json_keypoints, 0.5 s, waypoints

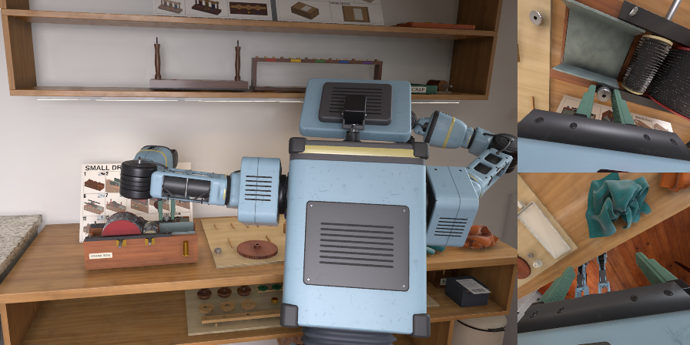R 381 -205 280, 0 0 -100, 0 -100 0, 110. L 311 602 129, 1 1 -100, -38 92 1, 30. Base. Camera -1116 146 654, 97 9 -24, 10 -99 2
{"right": {"points": [380.9, -204.7, 400.1, 380.9, -139.7, 280.1, 380.9, -269.7, 280.1]}, "left": {"points": [310.7, 600.5, 249.2, 301.9, 624.9, 129.4, 321.0, 579.0, 129.0]}, "base": [0.0, 0.0, 0.000]}

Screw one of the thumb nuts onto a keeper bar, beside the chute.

{"right": {"points": [380.8, -204.5, 400.3, 380.8, -139.5, 280.3, 380.8, -269.5, 280.3]}, "left": {"points": [310.3, 601.6, 249.4, 286.7, 604.8, 129.1, 336.2, 599.7, 129.6]}, "base": [0.0, -0.1, 0.000]}
